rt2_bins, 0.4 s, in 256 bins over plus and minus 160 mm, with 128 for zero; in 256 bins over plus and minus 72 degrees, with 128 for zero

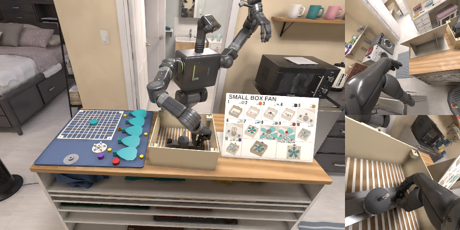R 552 -276 36, 0 0 -100, -39 92 0, 24, tips 15 27 124, 24 66 125, 7 67 125, -10 41 66, -22 39 60. L 262 239 442, 0 0 -100, -100 0 0, 96, tips 15 12 123, 21 -106 124, 4 -106 125, -13 -107 122, -28 -104 102. Base. Camera 1128 -680 640, -76 35 -55, 40 92 3

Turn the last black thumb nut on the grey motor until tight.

0 128 127 129 128 128 128 247 129 139 125 127 122 127 127 122 126 128 128 126 128 128 126 128 128 128 128 128 128 0 128 128 128 128 128 128 128 128 128 128 128 128 128 128 128 128 128 128
